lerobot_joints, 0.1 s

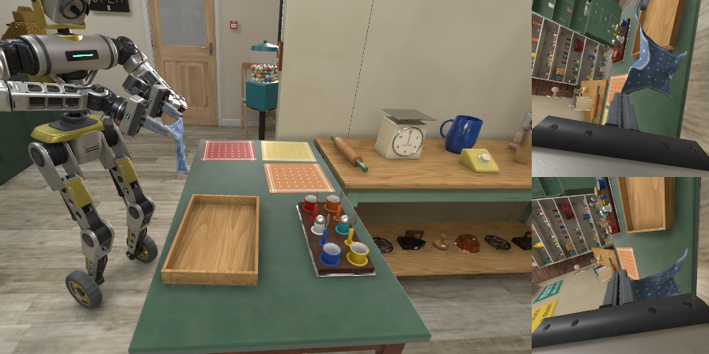R joints 80 46 -96 117 18 -46 -16, 535 -68 242, 79 42 -45, -40 -21 -89, 2. L joints 35 22 -60 130 -18 -100 -19, 455 80 241, 91 7 -42, -40 -21 -89, 2. Torso joints 428. Base. Camera 1189 -696 543, -38 80 -46, 89 45 4
{"right_j1.pos": 80.2, "right_j2.pos": 45.8, "right_j3.pos": -95.8, "right_j4.pos": 117.1, "right_j5.pos": 17.7, "right_j6.pos": -45.8, "right_j7.pos": -15.6, "right_grip.pos": 1, "left_j1.pos": 34.7, "left_j2.pos": 22.0, "left_j3.pos": -60.3, "left_j4.pos": 130.4, "left_j5.pos": -18.4, "left_j6.pos": -99.7, "left_j7.pos": -18.7, "left_grip.pos": 2, "t1.pos": 427.7, "forward.pos": 0.0, "left.pos": 0.0, "turn_left.pos": 0.0}

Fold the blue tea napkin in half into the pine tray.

{"right_j1.pos": 82.5, "right_j2.pos": 49.2, "right_j3.pos": -95.0, "right_j4.pos": 120.5, "right_j5.pos": 19.9, "right_j6.pos": -46.3, "right_j7.pos": -16.5, "right_grip.pos": 1, "left_j1.pos": 37.4, "left_j2.pos": 18.9, "left_j3.pos": -60.3, "left_j4.pos": 131.5, "left_j5.pos": -17.9, "left_j6.pos": -103.5, "left_j7.pos": -21.0, "left_grip.pos": 0, "t1.pos": 427.0, "forward.pos": 0.2, "left.pos": 0.0, "turn_left.pos": 0.0}
